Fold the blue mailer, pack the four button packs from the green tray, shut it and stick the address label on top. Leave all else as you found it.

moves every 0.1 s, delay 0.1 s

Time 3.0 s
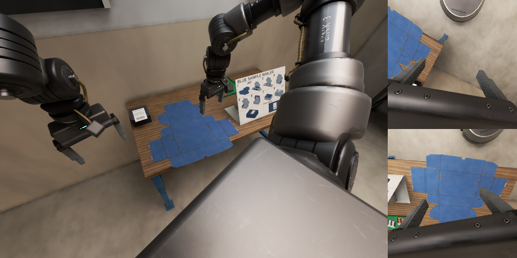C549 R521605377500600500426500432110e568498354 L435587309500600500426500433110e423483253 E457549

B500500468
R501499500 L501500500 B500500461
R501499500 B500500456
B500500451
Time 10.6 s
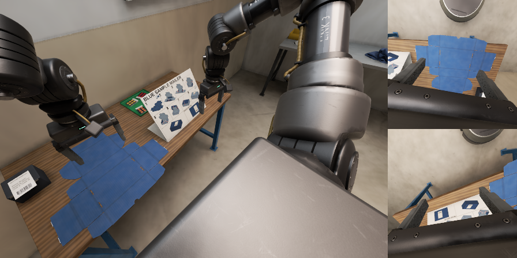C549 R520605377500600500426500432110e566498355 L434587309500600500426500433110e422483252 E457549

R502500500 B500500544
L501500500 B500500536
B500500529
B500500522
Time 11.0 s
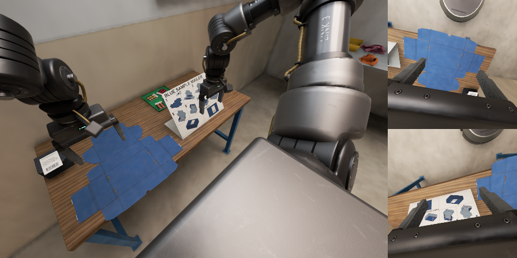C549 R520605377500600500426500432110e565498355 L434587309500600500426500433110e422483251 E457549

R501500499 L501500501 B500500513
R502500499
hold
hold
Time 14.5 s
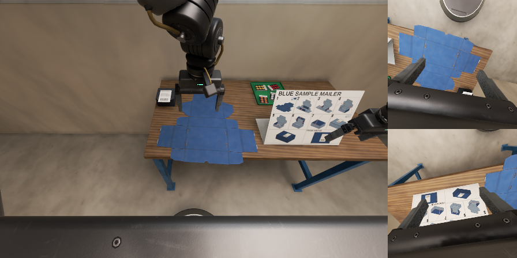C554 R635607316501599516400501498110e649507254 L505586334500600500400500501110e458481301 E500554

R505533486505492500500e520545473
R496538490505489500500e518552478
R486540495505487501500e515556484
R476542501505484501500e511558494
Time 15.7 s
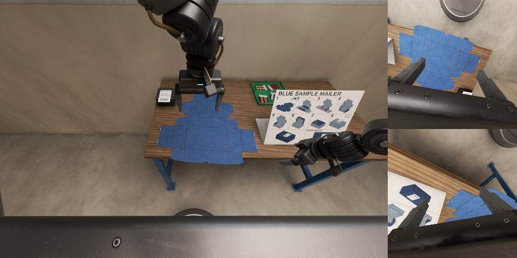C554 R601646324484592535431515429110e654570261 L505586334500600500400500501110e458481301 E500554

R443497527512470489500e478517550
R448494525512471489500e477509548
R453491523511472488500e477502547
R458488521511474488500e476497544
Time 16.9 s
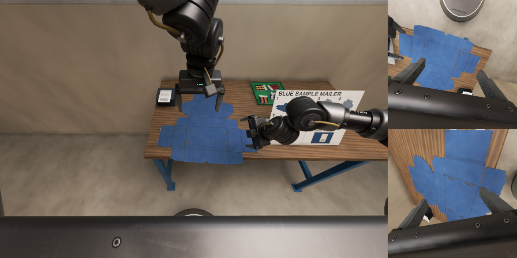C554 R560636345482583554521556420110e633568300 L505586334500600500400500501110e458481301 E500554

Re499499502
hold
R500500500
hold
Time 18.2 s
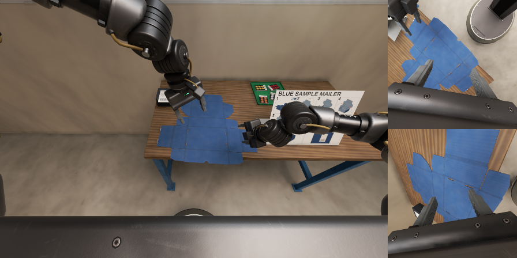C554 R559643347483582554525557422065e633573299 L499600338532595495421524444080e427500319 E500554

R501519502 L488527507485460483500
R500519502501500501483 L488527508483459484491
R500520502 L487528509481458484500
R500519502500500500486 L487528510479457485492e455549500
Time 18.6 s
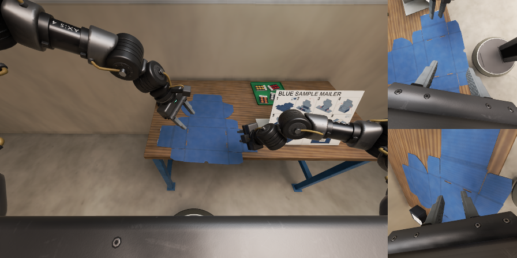C554 R559650348482582555525557422034e633577297 L495609341551586499462521410062e411515323 E500554

R500518503500500500500 L486528510478457485500e459546496
R499516502500500500490 L486527510478457486491
R500516501 L486528510476455487500
R500513501500500500496 L486528510475455487491
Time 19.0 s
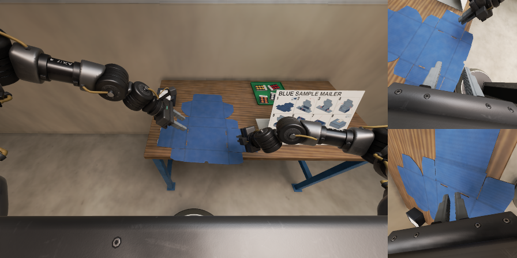C554 R559657349482582554525557422012e632583295 L489622345566574511528489405045e392537321 E500554

R501512501 L487529510475455487500
R500510502500500501494 L487530510476455488492e483538491
R500509501 L489532510475453488500e492536494
R500507501 L490533510475453488491e497533496
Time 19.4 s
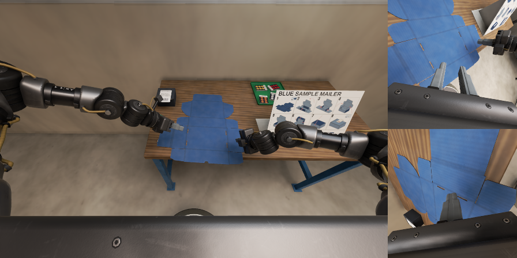C554 R559662350482582554525557422000e632585294 L485632349567570526567458439028e386550318 E500554

R500504500 L491535509475452489500
L492534509477453490491
L493536508478452491500
L495538507479451491497
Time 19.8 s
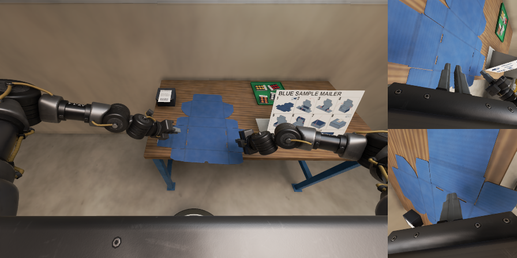C554 R559663350482582554525557422000e632586293 L481647353553573544576437515010e387566318 E500554

L496536506481453493500e528525509
L497532506485458494495e530522509
L497525505489466496500e527517508
R500501500 L497520502492474497500
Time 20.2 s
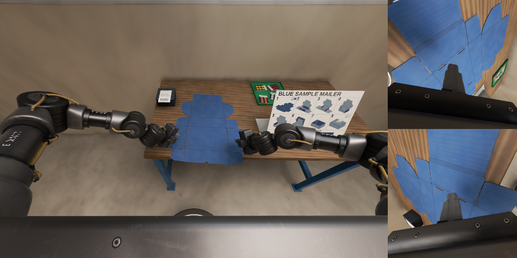C554 R559663350482582554525557422000e632586293 L479659355534579551550439561000e395574320 E500554

L498511501495484499500
hold
hold
L500500500
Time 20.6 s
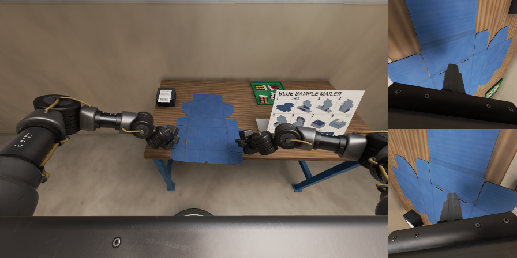C554 R559663350482582554525557422000e632586293 L479663356525582552536442573000e402578321 E500554

hold
R500503500 L500504500
R500515499e497506499 L500516499
R499526499e495512497 L500526499
R499528499e495514496 L499527500
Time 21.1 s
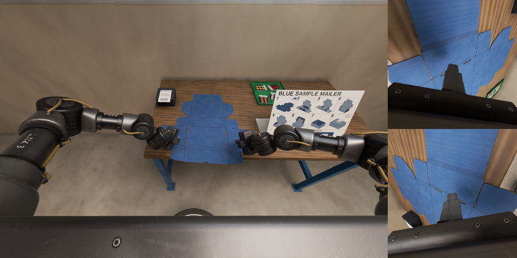C554 R559668350482582554525557422000e631588293 L479668356525582552537443573000e402581321 E500554

R500522500e495512496 L499522500
R501516499e497508497 L499516500
R499510498501499500500 L499511497
R495505494 L495506491499499500500
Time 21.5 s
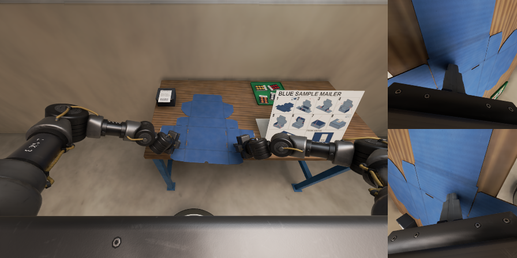C554 R559674350482582555525558422000e629592292 L479674356525582552536442573000e403585319 E500554

R491505488499497500500 L491506482499498500500
R486505483498496500500 L486506473498497500500
R484505480498496500500 L483507468498496500500
R485506482498496500500 L485507472498497501500e489505493
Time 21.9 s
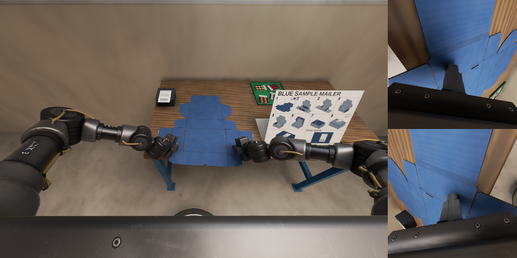C554 R556674346480581555527559424000e629593291 L475674350524581553533441574000e399586317 E500554

R489504487 L489505481498498501500
R493497493 L493498490
R496490495500499501510 L496492494499500500510
R498486493505499502508 L499488493504500498508e489503492
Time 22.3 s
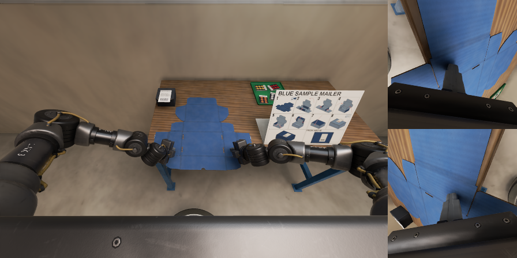C554 R552674342479582554529558424000e629594291 L472673343523582553532442575000e396587315 E500554

R501487487509500504500e515510471 L500487488509500496500e482510484
R502489483511500505500e515518461 L499489483511500496500e481516480
R503491484511500505505e512521459 L499491484511500495509e487518481
R503494486511500504500e507521462 L498495486510500496500e496522484
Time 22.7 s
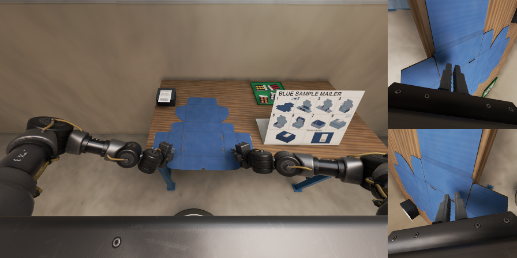C554 R552668337474573564526569432009e634598279 L472669338527573563528432567006e389592309 E500554

R503498488511500504500e503521465 L497498489510500496500e503526484
R502499488511500504500e500520467 L496499488510500496500e506531482
R502498488511500504500 L496498488511500496500e506534477
R502499486510501504500 L497498487511500496500e505535473
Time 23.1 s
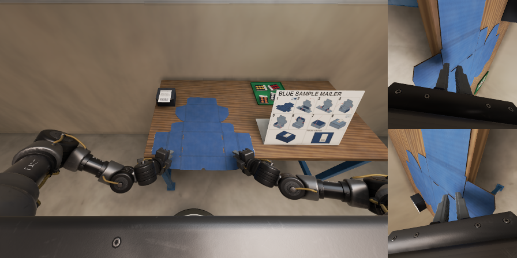C554 R553668332471562573523578442015e635606266 L471668333531563571525422558015e390602302 E500554

R502499485511501504508 L497499486512499495508e503536467
R503499477518500507500 L496498477519499492500e499547446
R506497466526500510509 L493497466527499489509e496553424
R508496457531501512500 L490496457531499488500e495550414
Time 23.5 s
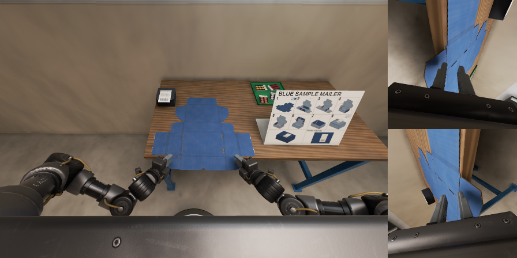C554 R554668325467547582517588456030e634610258 L470668326535547581518412544030e391613290 E500554

R508494454532501512504 L490494455532499487504e499539416
R506495462527500510500e480523461 L492494462527500489500e503527432
R504497472520500508500e481518466 L494497471521500492500e506518447
R502499484511500505500e487512477 L497498484512500495500e505510469
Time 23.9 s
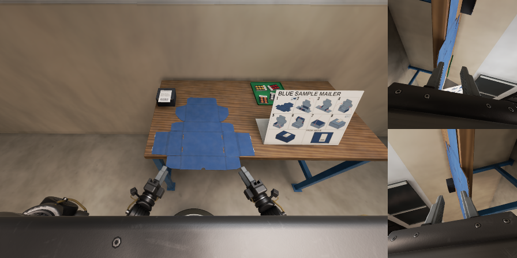C554 R557665309463504593502600496036e627621238 L466665310539505592502400505036e390630256 E500554

R501500493505500502500 L499499493
hold
hold
hold
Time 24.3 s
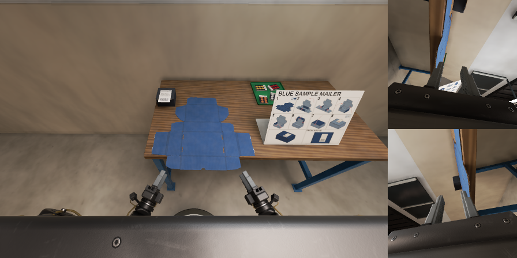C554 R558665307463499593500600501036e625622235 L466665308539500592500400500036e391631253 E500554

hold
R498511503500501500497 L502511504500500500497e505503495
R497521508500501500492 L505521509500501500492e510507490
R494527514 L507527515e515509488
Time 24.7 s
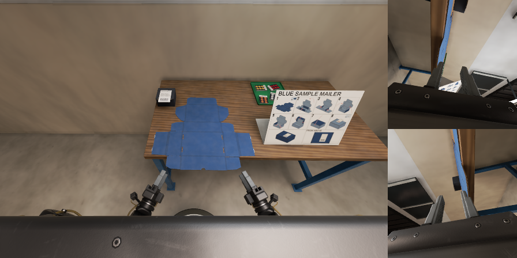C554 R557669308464499593500600501028e622624236 L467669310539500592500400500028e393632251 E500554

R493524519 L508524519e516509489
R491515522 L510516521e514507493
R491507522499500500496 L509507521500500500496e510505498
R492501520 L508502520e507503504
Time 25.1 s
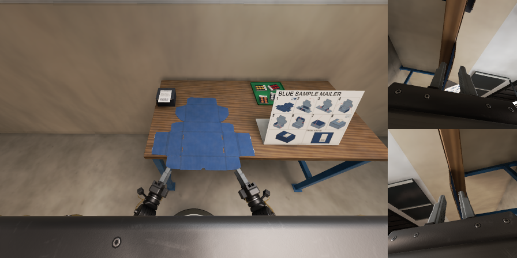C554 R554676315464499593500600501024e617628238 L470676317540500592500400500024e397635248 E500554

R494500518 L507500518
R496500511 L505499512
hold
L500500500
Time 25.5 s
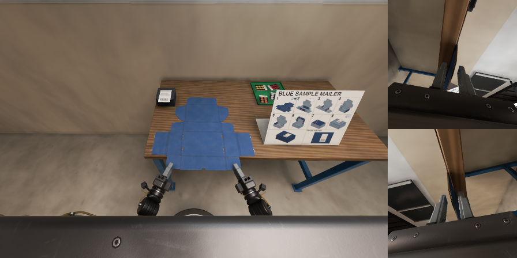C554 R552676320464500593500600500024e615629242 L472676322540500592500400500024e400636250 E500554

R500499499500500500476 L500500499500500500476
R500500500
hold
hold
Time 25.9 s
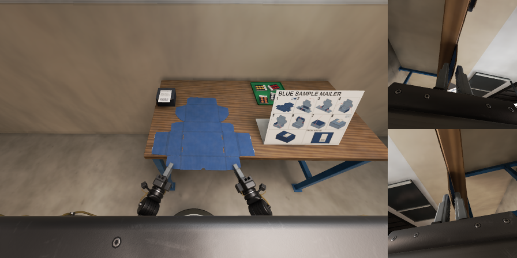C554 R552676321464500593500600500003e615629242 L472676322540500592500400500002e400636250 E500554

hold
hold
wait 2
R498496498491500500500 L498496497490500500500
R496492495481500500500 L496492495480500500500
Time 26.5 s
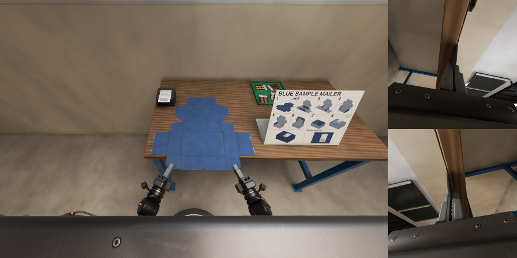C554 R552676321464500593500600500002e615629242 L472676322540500592500400500001e400636250 E500554

R494487493470500501500 L494488492470500500500
R493486491464499501500 L493486491464500501500
R492485492461498501500 L493485492461501501500e460469526
R492486494461498501500 L494486494461502500500
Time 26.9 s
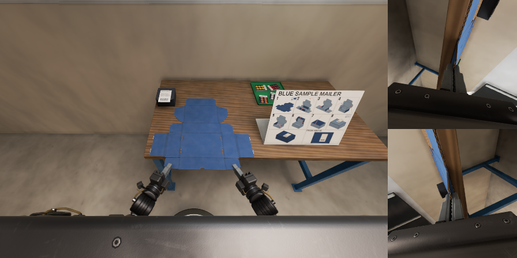C554 R550672319465531588499594466002e627620245 L470672320538532587500406534001e387629253 E500554

R493489496467498501500e525465540 L495489496468502500500
R494492498475498501500 L497493497475502500500
R495495498480498502500 L499495498480502499500
R494494498481498503500 L499495498481502499500
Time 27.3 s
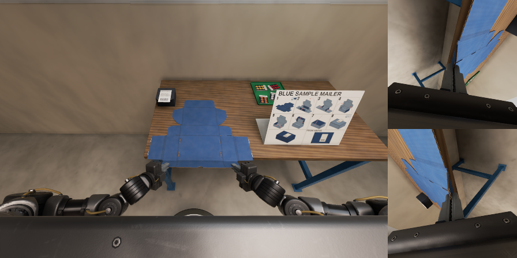C554 R548667317465565567499571430002e636609257 L468667318537565566501429570001e376617265 E500554

R493495498481498503500e507460552 L500495497481502499500
R493496499481497503500e500459558 L499497499481502499500
R493497501480498503500 L499498500480502499500
R494498501479498503500 L498498500479501499500
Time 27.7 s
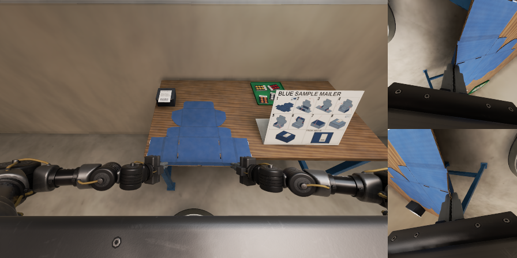C554 R547665317465580548498551414002e638593280 L466665318537580547502449586001e373597290 E500554

R493497501477498503500 L498498500477501499500
R492497501470499502500 L497498500470501499500
R491498502463499501500 L495499501463501500500
R492500504458500501500 L495500503458500500500
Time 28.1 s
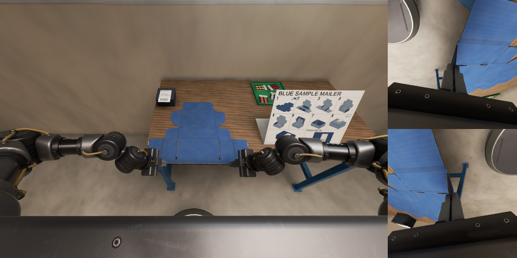C554 R545664317463589526498527404002e632585293 L465664319538589524502473596002e376587301 E500554

R493502507457500500500 L496503506457500501500e531482532
R496504510458501500500 L498505509457500501500
R498504513459500499500 L500506511459500501500
R500506513463500499500 L501507511463500502500
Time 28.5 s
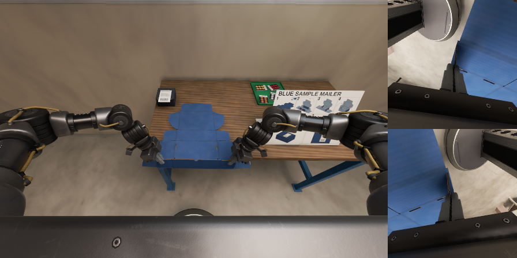C554 R543665319461589475499473404002e619580308 L463664321538589473503528596001e386580313 E500554

R499506512468500498500e431498536 L502507510468500502500e575497531
R499505508478500498500e440495528 L502506508477500502500e566494524
R499502506487500498500e455494518 L502503507487500502500e549494516
Re476497510 Le527497507
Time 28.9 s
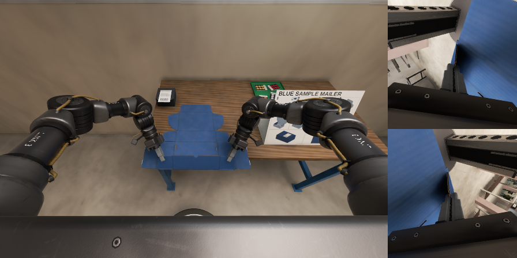C554 R543667323460569440499434425002e596580321 L463667324537569438502566575001e411579323 E500554

R499500499500499499500 L502501500500501501500
R500499497506498499500 L501500498506501501500
R500498495513498499500 L502499495512501500500
R500496492522499498500 L501497492522501500500
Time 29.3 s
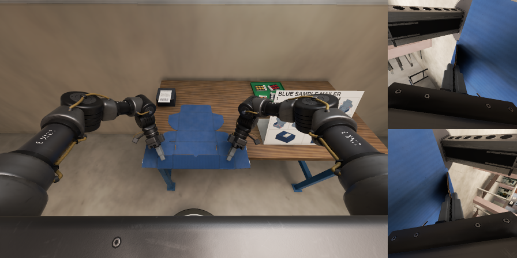C554 R543667324460569440499434425002e597578321 L462667325536570438501566575001e410578324 E500554

R500494489529500499500 L501495489529500499500
R500493486535500500500 L501493487535500499500
R500493486536499501500 L502493486536500498500
R499494487535497502500e539499472 L502495488535503497500
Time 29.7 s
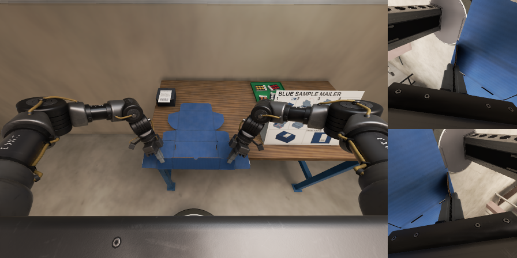C554 R543665321463586466499463407002e614577313 L463665322535586464502538593001e392577317 E500554

R499496492529490502500 L502497492529510496500
R498498500518479503500 L503499501518522496500
R497499508510468502500 L504500508509532497500
R495500512505463501500 L506500512505538499500
